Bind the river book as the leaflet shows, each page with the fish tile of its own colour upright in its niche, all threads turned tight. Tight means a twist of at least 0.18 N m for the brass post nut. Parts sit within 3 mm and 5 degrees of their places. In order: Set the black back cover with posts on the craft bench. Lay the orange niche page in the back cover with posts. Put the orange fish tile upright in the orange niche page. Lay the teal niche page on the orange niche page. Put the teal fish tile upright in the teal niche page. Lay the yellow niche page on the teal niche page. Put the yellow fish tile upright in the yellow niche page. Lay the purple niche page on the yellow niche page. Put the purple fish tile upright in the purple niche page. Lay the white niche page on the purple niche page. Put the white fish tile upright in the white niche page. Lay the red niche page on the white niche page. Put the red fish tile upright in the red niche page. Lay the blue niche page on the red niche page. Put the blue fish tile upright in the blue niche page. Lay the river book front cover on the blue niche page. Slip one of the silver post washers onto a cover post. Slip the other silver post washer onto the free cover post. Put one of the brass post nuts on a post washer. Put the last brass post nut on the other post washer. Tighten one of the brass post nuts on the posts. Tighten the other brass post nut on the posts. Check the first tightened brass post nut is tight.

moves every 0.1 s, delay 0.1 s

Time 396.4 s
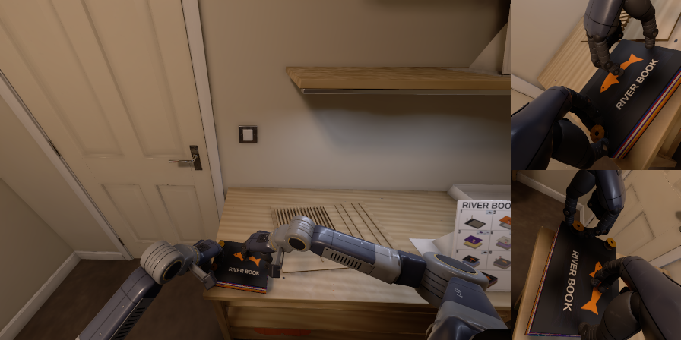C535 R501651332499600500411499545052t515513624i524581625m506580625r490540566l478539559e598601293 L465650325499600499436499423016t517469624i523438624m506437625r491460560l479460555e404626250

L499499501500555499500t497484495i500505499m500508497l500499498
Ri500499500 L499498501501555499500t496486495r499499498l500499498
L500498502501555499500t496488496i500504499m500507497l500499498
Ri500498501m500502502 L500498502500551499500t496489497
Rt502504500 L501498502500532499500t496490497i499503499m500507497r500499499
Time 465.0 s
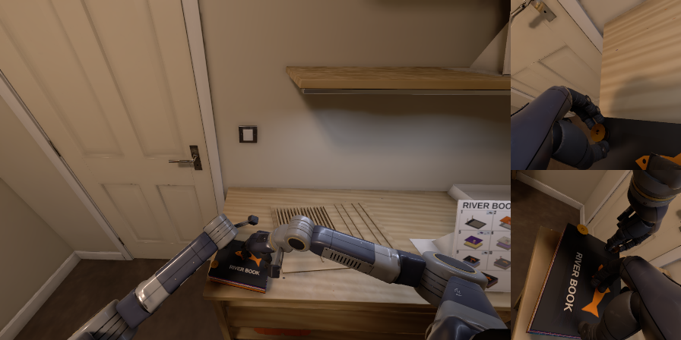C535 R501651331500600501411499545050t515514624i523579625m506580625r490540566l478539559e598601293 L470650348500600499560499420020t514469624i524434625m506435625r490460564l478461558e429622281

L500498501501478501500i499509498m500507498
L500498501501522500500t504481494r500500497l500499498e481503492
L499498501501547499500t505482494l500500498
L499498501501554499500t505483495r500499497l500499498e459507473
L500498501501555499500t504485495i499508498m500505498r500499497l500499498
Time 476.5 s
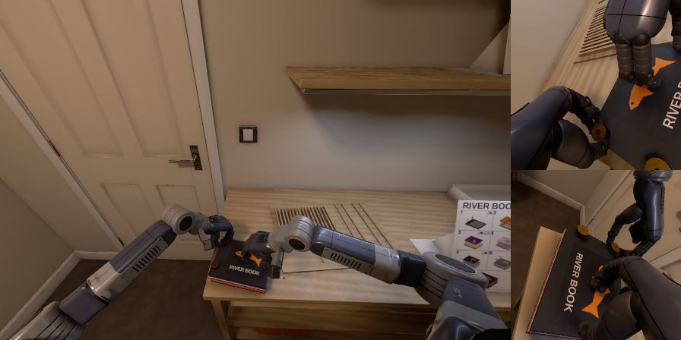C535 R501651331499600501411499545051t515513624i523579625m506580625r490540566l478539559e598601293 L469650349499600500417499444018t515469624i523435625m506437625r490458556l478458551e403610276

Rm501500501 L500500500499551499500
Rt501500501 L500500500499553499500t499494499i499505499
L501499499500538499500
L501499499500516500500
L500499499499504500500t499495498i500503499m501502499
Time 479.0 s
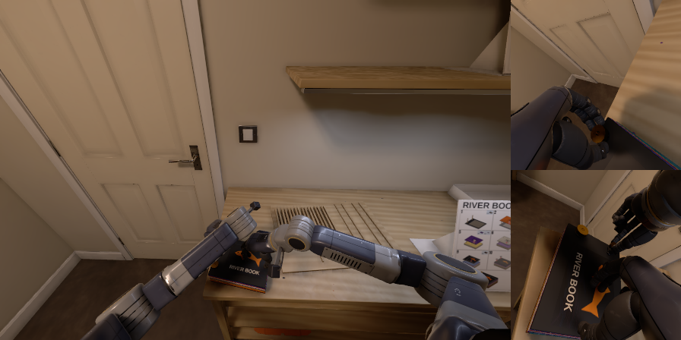C535 R501651331499600501411499545051t516514624i524580626m507580625r490540566l478539559e597601293 L470650349500600501582500443019t514470624i523436625m506436625r490459564l479461558e433621283

L498500499500552500500t502489497i500504499m500506498r500500497l501499497e460507475
L499500500500555500500t501487496i500505499m500506498r500500497l501500497
L500500500500555500500t500484496i499506499m500506498l500500498
L500499500500555500500t499484495i499507498r500499497l500500498e465494481
Rt500500501i500500499 L500499500500554500500t499485496i499506498r500499497l500500498
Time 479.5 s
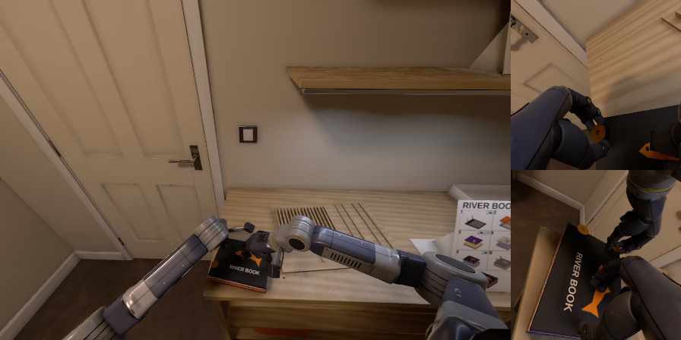C535 R501651331499600501411499545051t515514624i524580626m507580625r490540566l478539559e598601293 L470650349500600500500500400018t515470624i523436625m506438625r490460560l479461554e413622270

L500500500500553499500t499488496i499505498m500505498l500499498
Rm499499501 L500500500500551499500t499490497i499504499m500504498r500499498
Ri500500501 L500500500500550500500t499491497l500499499
Ri500500501 L500500500499550500500l500499499
L500499501499550499500t499489497i500506498m500505498r499499499
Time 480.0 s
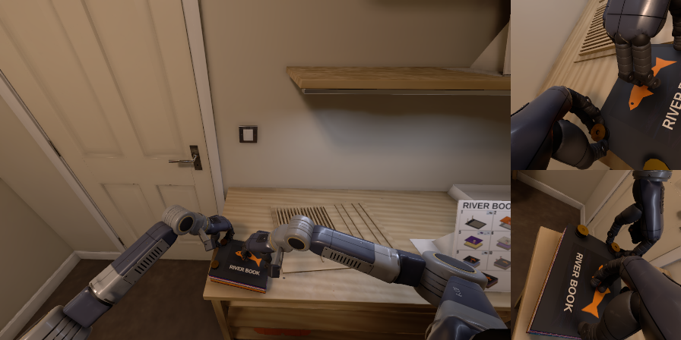C535 R501651331500600500411500545051t515514625i524580625m506580625r490540566l478539559e598601293 L470651349498600500417499444018t515469624i523435625m506437625r490458557l479459552e404612275

L500499501499552499500l500499499
L500499500500553499500t499488497i499507498m500506498
Rt501500500 L501498500500538498500r500499499e520478530
L501498500499516499500
Rm501500500 L501498500500504500500t499490497i499506499m500505498
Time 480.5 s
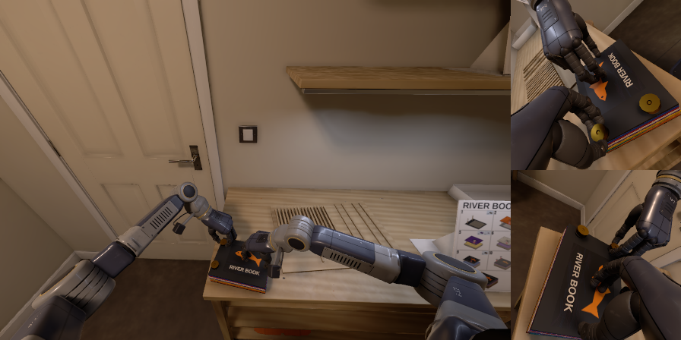C535 R501651331500600500411499545051t515514625i524580626m506580625r490540566l478539559e598601293 L469651349500600500402500522018t514469624i523436625m506437625r490457556l478458551e412601290

hold
Rt501501500 L501499499500499500500t499491498i500505499m500504499
L500500499500485500500t500496499i500502499m500502499
L500500499500465500500t501500500i500499500m500499500
Rt500501500 L500500499500453500500t501501500i500497500m500498500
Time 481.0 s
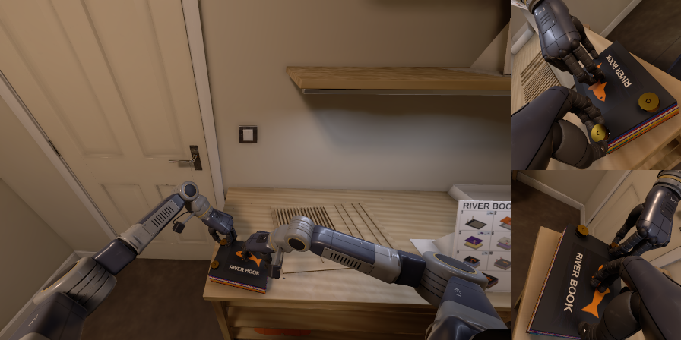C535 R501651331499600500411499545051t515514624i524580626m507580625r490540566l478539559e598601293 L469651349500600500400500507019t513470624i524436625m506437625r490457556l478458551e408606284

L500500499500451500500t501503500i500496500m500497500e482519469
L501500499500451500500t501502500
L501500499500452500500
L501499500500453499500t500501500i500501500m500499500r500501502l500501501
L501500500500453500500t501502500r500502504l500501504
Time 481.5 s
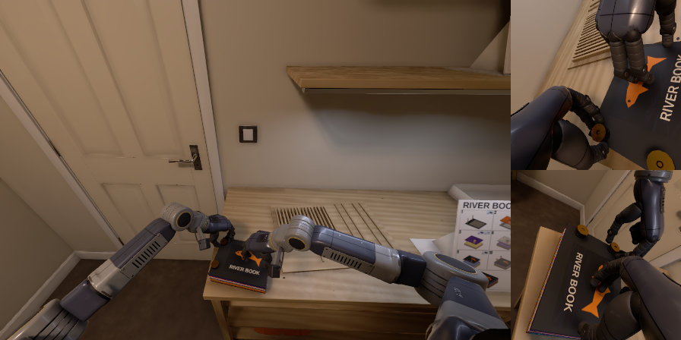C535 R501651331499600500411499545051t515514624i524580626m507580625r490540566l478539559e598601293 L470650349500600500434500425025t514472624i524432625m506433625r490457556l478458551e404615271

L501501499500452500500i500501500l500501503
Ri499499499m500500501 L501501500500451500500r500503504l501502503
L500501500499450501500t501496500i500503500m500504500r500501507l501502506e531507516
L500501500499449501500
L500501500499450501500t501499500i500499500m501500500
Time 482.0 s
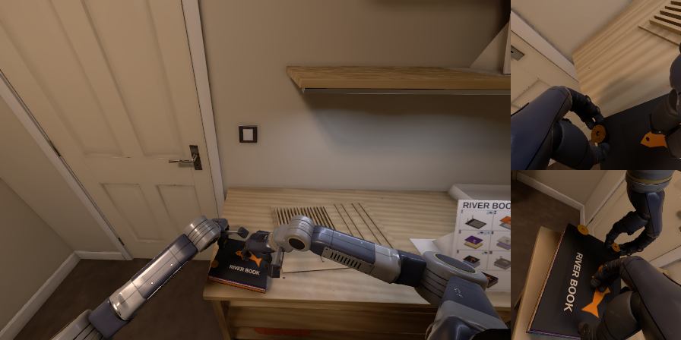C535 R501651331499600501411499545051t515514624i523579625m507580625r490540566l478539559e598601293 L470650349501600500520500402024t515473624i524434625m506434625r490461563l479461557e419622275

Ri501501501m499499501 L500501499499450501500t501494499i500501500m500501499r500499500l500499500e538493528
L500500499499472502500t501487497i499504499m500505498r500500497l501499498
L500500499499512502500t502480493i499509497m499509496r500500497
L499501499499540501500r500500497l501499497
L498500499500549500500t502481494i499508498m500509497r500500497e464503476
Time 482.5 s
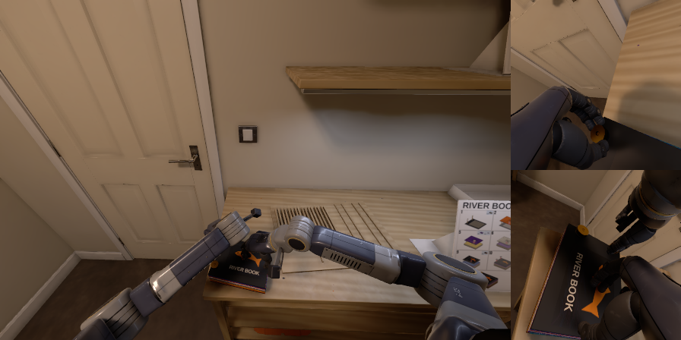C535 R500651331499600501411499545051t515514624i524580626m506580625r490540566l478539559e597601293 L470650349500600500551500414017t516469624i523436624m506437624r490460563l479461557e422622277

L499500500500550500500l500500498
L499500500500550500500t499482494i499509498r500500497l500500498
Rm501499500 L500500500500551500500t499482494i499508498l500500498e469486491
L500500500499551500500t498485495i499507498m500507497r500499497l500499498
L499500500499549499500t498487496i499505499m500506498l500499498
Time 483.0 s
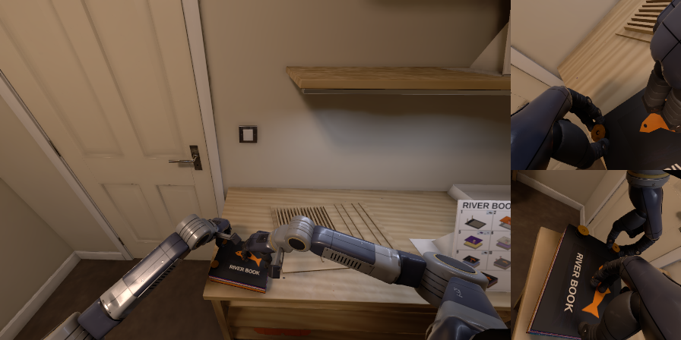C535 R501651331499600501411499545051t515514624i524580626m506580625r490540566l478539559e598601293 L470650349499600500460500408017t517469624i524437625m506437625r490460559l479460554e405616271

L499500500500548499500t498489497i499504499m500505499r500499498l500499498
Ri499500500 L500500501500549499500t498490497r500499498l500499498
L500500501499550500500t498491498i499504499m500504499
L500500501499550500500t497492498i499503499r500499499
Rt501502501 L500500501500550499500t497493498m501503498r499498499
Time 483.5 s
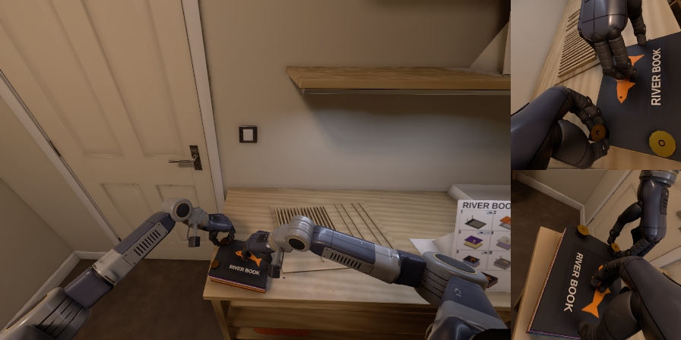C535 R501651331499600501411499545051t515514624i524580626m506580625r490540566l478539559e598601293 L469650349499600500403499476018t516469624i524436625m506437625r490458556l478458551e406606283

Rm500500501 L500499500500541499500t497494498i499502499
L501499500499521499500t498495499m501502499
Lt498494498i499504499m500504499
L501499500500501500500
Lt499493498
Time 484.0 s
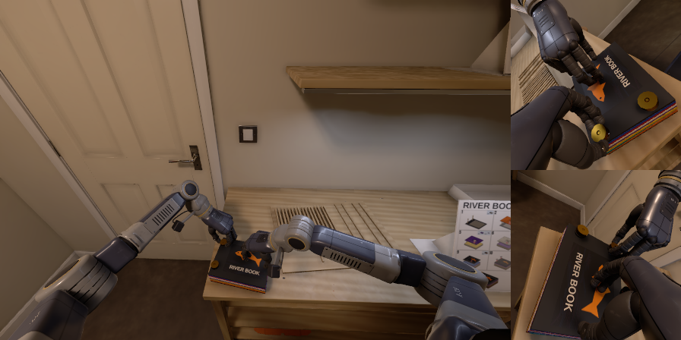C535 R501651331500600500411500545051t515514625i523580626m506580625r490540566l478539559e598601293 L470650349500600500403500523019t515470624i524436625m506436625r490457556l478458551e412601290

L500500500500491500500t499496499i500502499m500502499e493501495
L500500500500471500500t500499500i500500499m501500500
L500500499500456500500t500501500i500498500m500498500
Rt500501500m500499500 L500500499500452500500t501503500i500497500m500497500
L500500499500452500500e485515472
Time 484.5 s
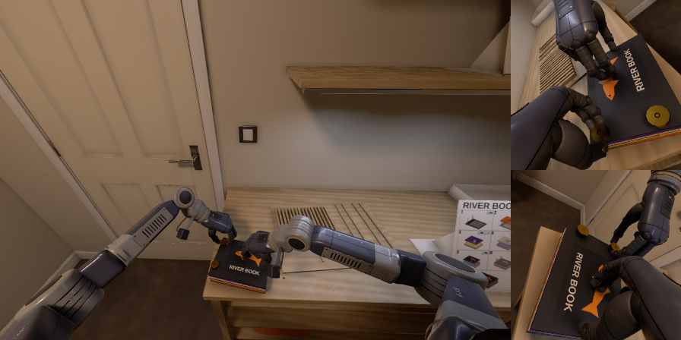C535 R501651331500600500411500545051t515514625i523580626m506580625r490540566l478539559e598601293 L469650349499600500403499476021t513471624i524435625m507435625r490457556l478458551e404608279

L501500499500452500500
L502500499500453500500i500501500
Rt501501500 L502500499500453500500t500501500m500499500r500502504l500501503
L501500499500453500500i500500501r500501503
Ri501500500 L501500500500452500500r500501503
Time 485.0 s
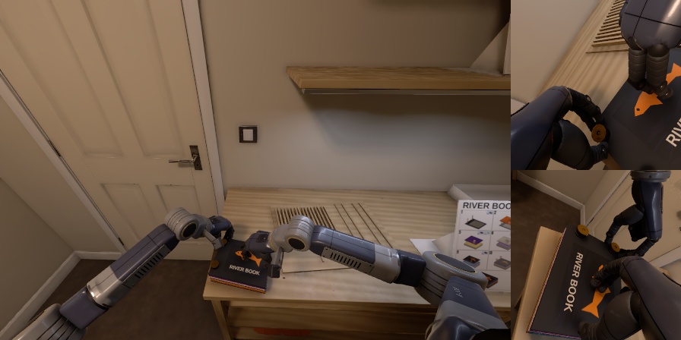C535 R501651331500600500411500545051t515514625i523580626m506580625r490540566l478539559e598601293 L470650349500600500459500409025t515473624i524434625m507433625r490458557l478459552e406617271

Rt501501500m499500500 L500501500500451501500t500496500i499503500m500504500r500502508l501502507
Rm499500500 L500501500500450501500i499505500l501502506e533506520
Rm499500500 L500501499499450501500i500505500
Rm501500500 L500501500499450501500t501501500i500504500
Ri500499500 L500501499499462501500t501495499i500501499m500503499
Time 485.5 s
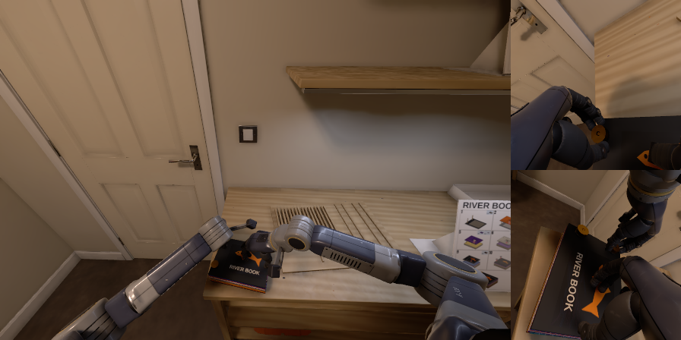C535 R501651331500600500411499545051t515514624i524580625m506580625r490540566l478539559e598601293 L470650349501600501548500412020t514471624i524437626m507435625r490460566l478461560e424620280

L500501499499500501500t502486496i499504498m499506497r500500497l501499498e500497502
L499501498499534501500t503478493i498507497m499510496e472500485
L498500498500547500500t502483495i499506498m500508497l501500497
Rt499500500m500500501 L499500499500549500500t500486496r500500497l501500497e464499478
L499500500500550500500t498484495i499507498m500508497
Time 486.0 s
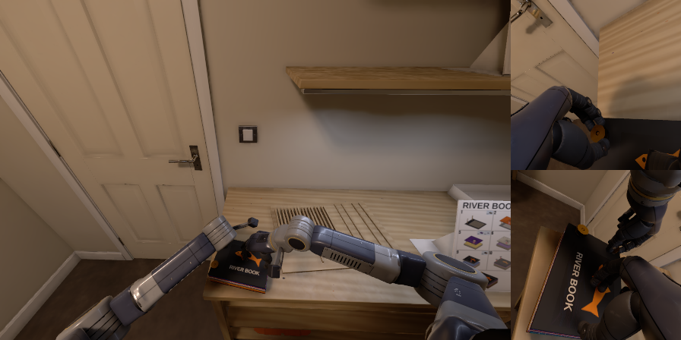C535 R501651331500600500411499545051t515514624i524580625m507580625r490540566l478539559e598601293 L470651349500600500520500402017t517469624i524437625m506436625r490460563l479461557e414620274

L499500500500550500500t498482494i499508498m500509497r500500497l500500498
L499500500500549500500r500499497l500500498
Ri499499500 L499500500500547500500l500500498
L499500500500547500500m500510496r500499497l500499498
Rm499501501 L499500501500548499500
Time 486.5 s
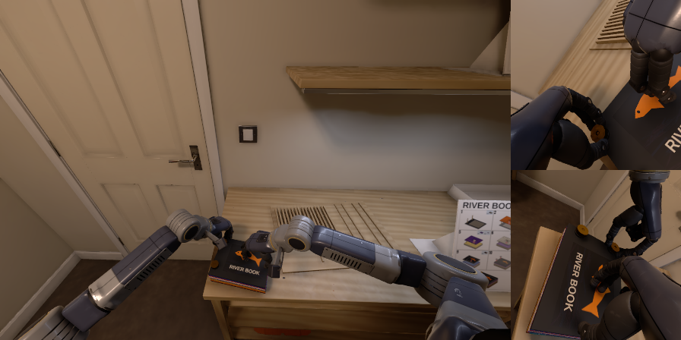C535 R501651331499600501411499545051t515514624i524580625m506579625r490540566l478539559e598601293 L470651348499600500434499425017t516469624i524438625m506436625r490460559l479460554e402612273

L499500501499548499500
Rt500501501m500501501 L499500501499549500500t499482494r500499498l500499498
Ri500499500 L500500501500550500500e520477535
L500499501500547499500
Ri501500500 L500499501500529499500i498508497r500498499
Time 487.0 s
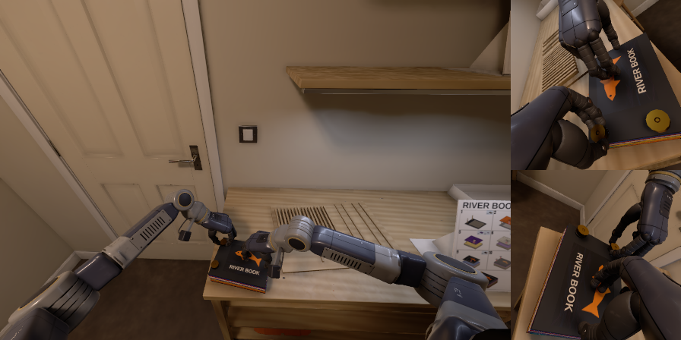C535 R501651331499600500411499545050t515514624i523579625m506580625r490540566l478539559e598601293 L469651349499600500400499506017t516469624i524438625m507436625r490459556l478459551e409601289

L501499501500510499500
hold
Ri500501500
Lt498487496i498506498m499507497
Lt499495499i499502499m500503499
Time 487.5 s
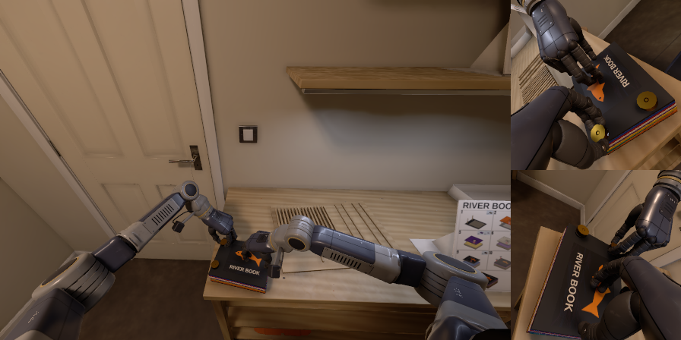C535 R501651331500600500411500545050t515514625i524580625m506580625r490540566l478539559e598601293 L470651349500600500403500522018t516469624i524437625m506436625r490457556l478459551e411600290

Rt501500500 Lt500501500i500499500m500499500
Lt500502500i500498500m501498500
Lt500503500i500497500m500497500
Lt500503500i500497500m500497500
Rm500502501
Lr500500501
L500500499500497500500r500501502l501502503
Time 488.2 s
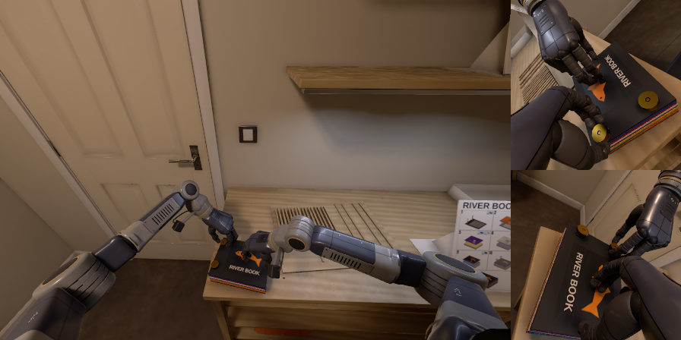C535 R501651331500600500411499545051t515514624i524580625m506579625r490540566l478539559e598601293 L470650349500600500403500523026t516473624i524433625m507432625r490457556l478459551e411600290

L500500499500480501500t499500500r500502506l501502505
L500501499499462501500t499501500r500501504l500501504e477515473
L499500499500454500500i499499500r500502506l500500503
L500500499500453499500r500501505l500499503
L501500499500453499500
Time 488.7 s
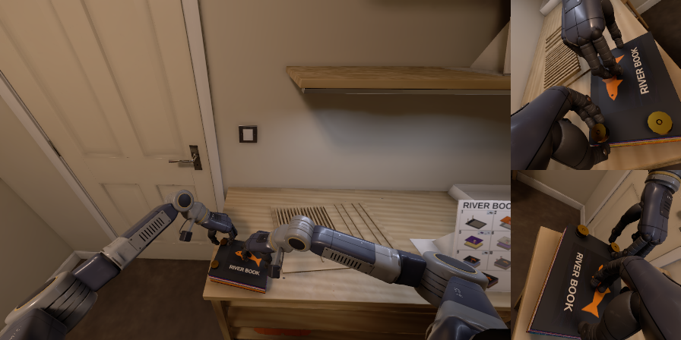C535 R501651331500600501411499545051t515514624i524580625m506580625r490540566l478539559e598601293 L469651349499600500406499467027t515474624i524432625m507432625r490459562l478460556e402607278

Rt500499500 L501500499500454500500l500500502
L501499499500454500500r500500501
L501500500500454500500l500500501
L501500500500453500500l501500501
L501500500500452501500t500498500i500501500m500502500l501501501e526513509
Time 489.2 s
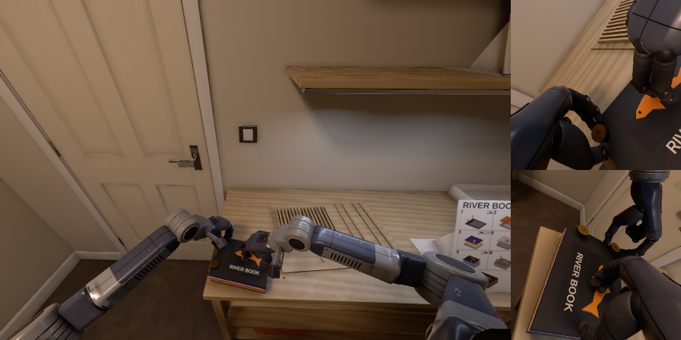C535 R501651331499600501411499545051t515514624i524580625m506579625r490540566l478539559e598601293 L470650349500600500465500406028t515474624i523432625m507432625r490460566l478460558e406617271

Rm501503501 L500501500500452501500t500496500i500503500m500505500
Rt501500501 L500501500499452501500e534505521
L500501500499451501500t500499500i500503500m500505500
Rt500500501 L500501500499454501500t500502500i500503500m499500500
L500501499499484501500i500503500e513497510
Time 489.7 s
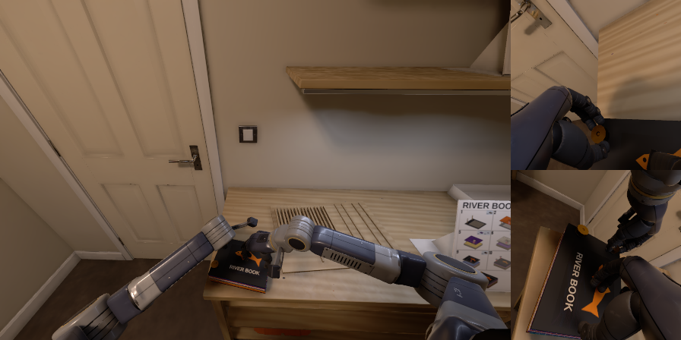C535 R501651331500600500411499545050t515514624i524580625m507580625r490540566l478539559e598601293 L470650349501600501553500415022t515472624i523435625m507435626r490460566l479461559e424619281

L499501498499523502500i500503500m500500499
L498501498499543501500t500498500i500499500m500502499e466500480
Rt500498500m499502501 L499500498500548500500t501489498i500503499m500506498r500500499l500500499
L500500499500548500500t502482495i499507498m500509497r500500497l500500497e466493482
L500500500500548500500t502480493i499510497m500510496l501500497
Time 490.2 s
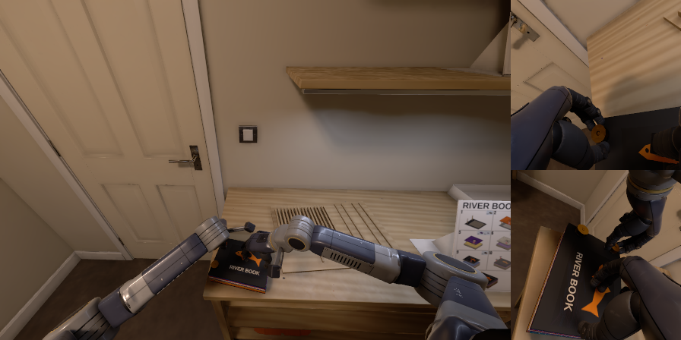C535 R501651331500600500411500545051t515514625i524580625m506580625r490540566l478539559e598601293 L470651349500600500504500400019t516471624i524436625m506437625r490460565l479461559e410618273

Rt500499500 L500500500499548500500t501481494i498510497r500500497
L500500500499547499500m500510497r500500497l501499498
L500500500500546499500l500500498
L499500500500545499500r500500497l500500498
L500500500500546500500i499510497r500500497l500500498
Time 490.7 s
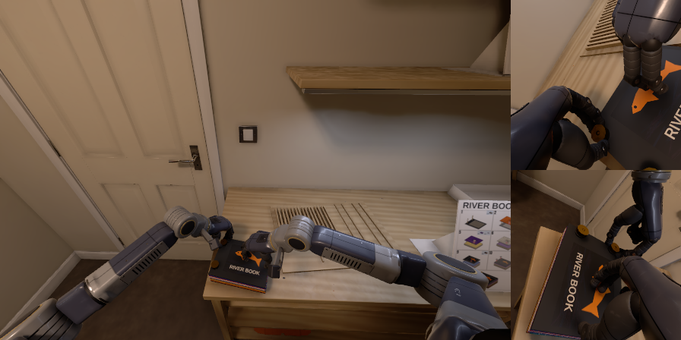C535 R501651331499600501411499545051t515514624i524580625m506580625r490540566l478539559e598601293 L470651349499600500425499434018t516470624i523437625m506438625r491460561l479461555e400608275

L500500500500547500500
L500500500500548500500
L500500499500549500500t500481494r499499498l500499498e526479535
L500499499500536499500
Rm501503501 L500499499500516499500
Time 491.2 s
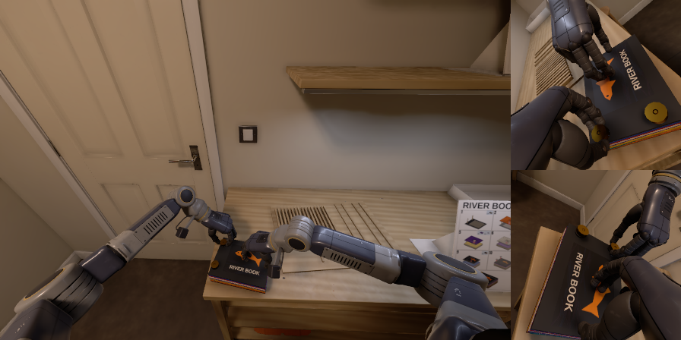C535 R501651331499600500411499545051t515514624i524580625m506580625r490540566l478539559e598601293 L470651349500600500401500516017t516470624i524437625m506438625r490460558l479460552e410599290

Lt499484495i499508498m499507497r500499499l500499499
Ri500499500 Lt499487496i499507498m499506497
Lt499488496m500505497
Rm500504501 Lt500494499i499503499m500503499
Lt501500500i500500499m501500500r500501500l500501500
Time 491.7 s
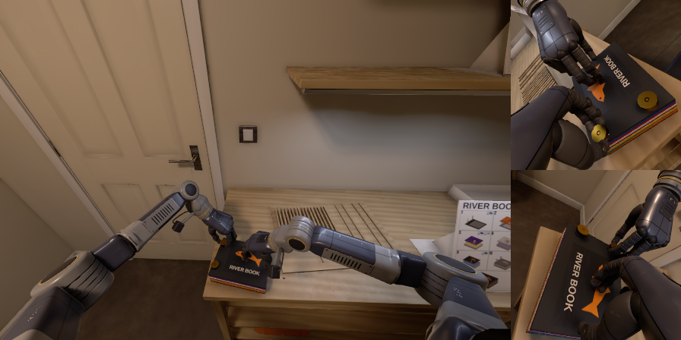C535 R501651331499600501411499545051t515514624i524580625m507580625r490540566l478539559e598601293 L470651349500600500403500523018t515470624i524437625m506438625r490459556l478459551e411599290

Lt500501500i500498500m500499500
Lt500502500i500497500m500497500
L500500500t500503500i500496500m500496500
Lt500503500
Rt500499501 Lm500496500r500500502l501500502
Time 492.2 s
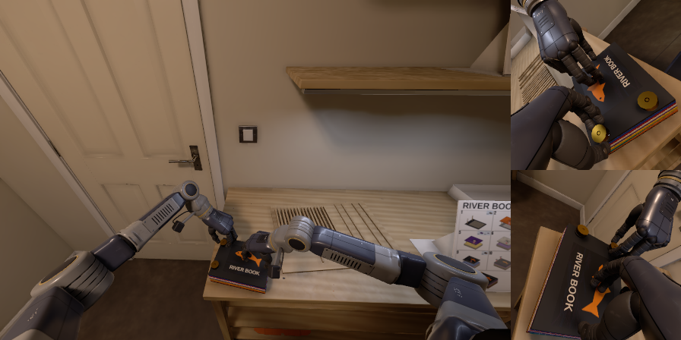C535 R501651331499600501411499545051t515514624i524580625m506580625r490540566l478539559e598601293 L470651349500600500403500523026t516474624i524432625m506434625r490460556l478460551e411599290

Lt499500500m500498500r500499505l501501505
L500500500500486501500m500499500r500500505l501501504
L499501499500463501500e477515475
L499501498500451500500r500500502l500500502
Ri500501500 L500500498500451499500r500500502e483521468
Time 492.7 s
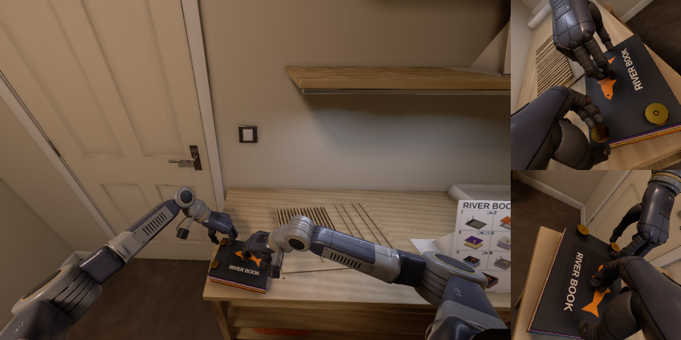C535 R501651331500600500411500545050t515515625i524579625m506580625r490540566l478539559e598601293 L469651349499600500402499478028t515474624i524432625m506432625r490460562l479461556e403604281

L501500499500453500500e494523473
L501500500500454500500r500500502l500500502
L501500500500454500500r500500502
L500500500500453500500l500500502
Rt501498500 L500500500500451500500r500500502
